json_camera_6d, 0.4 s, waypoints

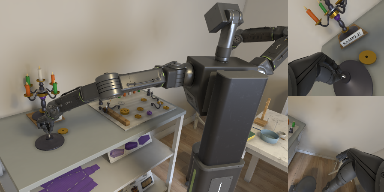R 525 -243 1499, -9 91 41, -24 -42 87, 81, tips 13 -10 103, 18 89 104, 3 90 105, -11 90 102, -24 88 86. L -475 173 1100, -9 90 42, 88 27 -39, 0, tips 13 -31 104, 20 -44 105, 5 -43 105, -8 -34 55, -18 -33 50. Base. Camera 1543, 9 -91 -42
{"right": {"position": [0.525, -0.243, 1.499], "rotation": [-0.967, 0.025, -0.254, -0.241, -0.423, 0.874], "gripper": 0.081, "thumb": [0.013, -0.010, 0.103], "index": [0.018, 0.089, 0.104], "middle": [0.003, 0.090, 0.105], "ring": [-0.011, 0.090, 0.102], "little": [-0.024, 0.088, 0.086]}, "left": {"position": [-0.475, 0.173, 1.100], "rotation": [0.468, -0.332, 0.819, 0.879, 0.269, -0.393], "gripper": 0.000, "thumb": [0.013, -0.031, 0.104], "index": [0.020, -0.044, 0.105], "middle": [0.005, -0.043, 0.105], "ring": [-0.008, -0.034, 0.055], "little": [-0.018, -0.033, 0.050]}, "base": [0.000, 0.000, 0.000]}

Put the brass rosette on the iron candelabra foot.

{"right": {"position": [0.525, -0.243, 1.498], "rotation": [-0.967, 0.024, -0.255, -0.241, -0.422, 0.874], "gripper": 0.081, "thumb": [0.013, -0.010, 0.103], "index": [0.018, 0.089, 0.104], "middle": [0.003, 0.090, 0.105], "ring": [-0.011, 0.090, 0.102], "little": [-0.024, 0.088, 0.086]}, "left": {"position": [-0.463, 0.156, 1.126], "rotation": [0.468, -0.332, 0.819, 0.879, 0.270, -0.393], "gripper": 0.045, "thumb": [0.013, -0.008, 0.104], "index": [0.020, -0.070, 0.105], "middle": [0.005, -0.070, 0.105], "ring": [-0.009, -0.034, 0.056], "little": [-0.018, -0.033, 0.051]}, "base": [0.000, 0.000, 0.000]}
